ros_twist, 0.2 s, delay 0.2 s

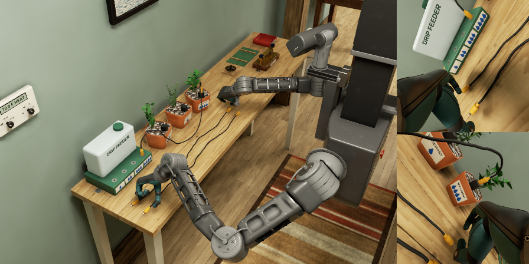R 654 -337 47, 4 -43 -90, 100 0 4, 12, tips 18 28 106, 18 66 108, 7 43 74, -10 40 66. L 610 390 47, -5 44 -90, -99 7 9, 41, tips 15 -6 120, 15 -82 116, 7 -43 74, -10 -40 66. Base. Camera -135 1182 1239, 42 -66 -63, -85 -53 -2

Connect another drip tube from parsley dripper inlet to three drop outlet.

right_twist: {linear: {x: 0.000, y: 0.000, z: 0.000}, angular: {x: 0.00, y: 0.00, z: 0.00}}
right_gripper: {position: 0.012}
right_thumb: {thumb_x: 0.000, thumb_y: 0.000, thumb_z: 0.000}
right_index: {index_x: 0.000, index_y: 0.000, index_z: 0.000}
right_middle: {middle_x: 0.000, middle_y: 0.000, middle_z: 0.000}
right_ring: {ring_x: 0.000, ring_y: 0.000, ring_z: 0.000}
left_twist: {linear: {x: 0.088, y: 0.006, z: -0.012}, angular: {x: 0.27, y: -0.19, z: 0.02}}
left_gripper: {position: 0.018}
left_thumb: {thumb_x: 0.006, thumb_y: -0.037, thumb_z: 0.000}
left_index: {index_x: 0.004, index_y: 0.010, index_z: -0.001}
left_middle: {middle_x: 0.000, middle_y: 0.000, middle_z: 0.000}
left_ring: {ring_x: 0.000, ring_y: 0.000, ring_z: 0.000}
cmd_vel: {linear: {x: 0.000, y: 0.000}, angular: {z: 0.00}}
